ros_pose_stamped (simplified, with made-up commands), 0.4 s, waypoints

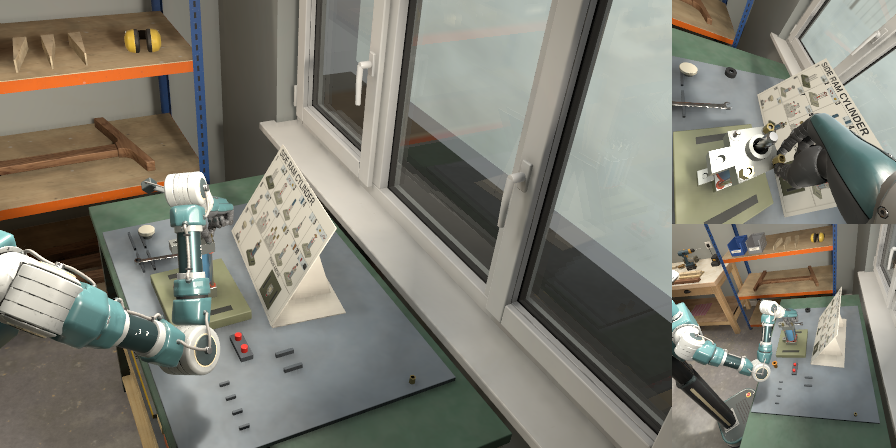R 565 -150 1003, 4 0 -100, 100 9 4, 0, tips 12 37 125, 18 59 125, 7 45 70, -10 41 62, -22 41 56. Base. Camera -525 -883 1920, 77 30 -56, 40 -92 6
pose: {position: {x: 0.5653, y: -0.1495, z: 1.0033}, orientation: {x: 0.675, y: 0.737, z: 0.016, w: 0.015}}
gripper: {position: 0.0002}
thumb: {thumb_x: 0.0121, thumb_y: 0.0368, thumb_z: 0.1248}
index: {index_x: 0.0176, index_y: 0.0588, index_z: 0.1254}
middle: {middle_x: 0.0069, middle_y: 0.0451, middle_z: 0.0698}
ring: {ring_x: -0.0102, ring_y: 0.0415, ring_z: 0.0615}
little: {little_x: -0.0220, little_y: 0.0413, little_z: 0.0556}
base: {forward: 0.0000, left: 0.0000, turn_left: 0.000}

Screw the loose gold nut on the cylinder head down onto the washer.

pose: {position: {x: 0.5652, y: -0.1495, z: 1.0035}, orientation: {x: 0.675, y: 0.737, z: 0.016, w: 0.015}}
gripper: {position: 0.0068}
thumb: {thumb_x: 0.0168, thumb_y: 0.0321, thumb_z: 0.1245}
index: {index_x: 0.0153, index_y: 0.0641, index_z: 0.1253}
middle: {middle_x: 0.0069, middle_y: 0.0450, middle_z: 0.0690}
ring: {ring_x: -0.0103, ring_y: 0.0414, ring_z: 0.0608}
little: {little_x: -0.0213, little_y: 0.0413, little_z: 0.0547}
base: {forward: 0.0000, left: -0.0001, turn_left: 0.000}
